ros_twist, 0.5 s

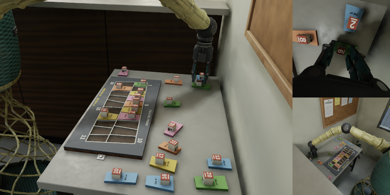R 965 -109 48, -1 0 -100, 87 -50 0, 40. Base. Camera 457 -1090 541, 22 84 -49, 97 -24 1

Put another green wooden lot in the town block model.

twist: {linear: {x: 0.000, y: 0.001, z: -0.031}, angular: {x: 0.00, y: 0.00, z: 0.00}}
gripper: {position: 0.040}
cmd_vel: {linear: {x: 0.000, y: 0.000}, angular: {z: 0.000}}
